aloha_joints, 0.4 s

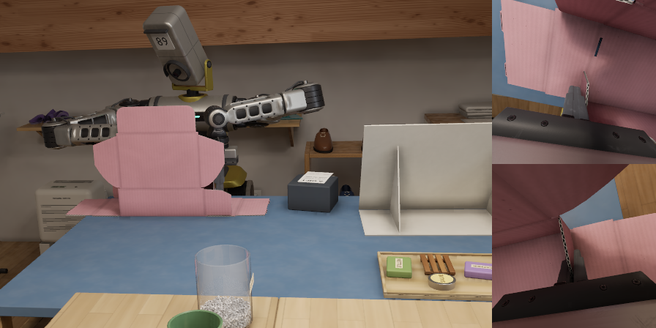R joints 85 36 -85 112 -116 87 -106, 478 -106 18, 41 1 -91, 3 -100 0, 2. L joints 110 42 -106 111 -76 83 -112, 404 154 46, 0 0 -100, 4 -100 0, 0. Torso joints 274. Base. Camera 2056 504 537, -96 -16 -24, -15 99 -4
[1.928, 0.737, -1.847, 1.938, -1.335, 1.450, -1.956, 0.00, 1.492, 0.630, -1.480, 1.948, -2.016, 1.515, -1.858, 0.02, 0.274, 0.000, 0.000, 0.000]

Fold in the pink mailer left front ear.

[1.913, 0.562, -1.841, 1.883, -1.318, 1.406, -1.845, 0.00, 1.476, 0.628, -1.493, 1.934, -2.012, 1.499, -1.882, 0.00, 0.273, 0.000, 0.000, 0.000]
